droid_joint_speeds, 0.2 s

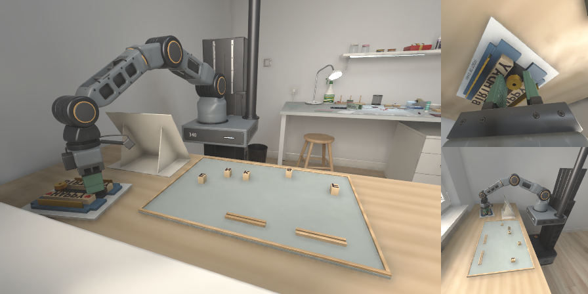R joints 10 61 60 0 59 -158, 651 -104 49, 1 0 -100, 53 85 1, 32. Torso joints 458. Base. Camera 996 362 312, -89 -31 -33, -32 95 -1

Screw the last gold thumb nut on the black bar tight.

[0.00, -0.01, 0.01, 0.00, -0.01, -0.01, 0.98, 0.000, 0.000, 0.000, 0.00]
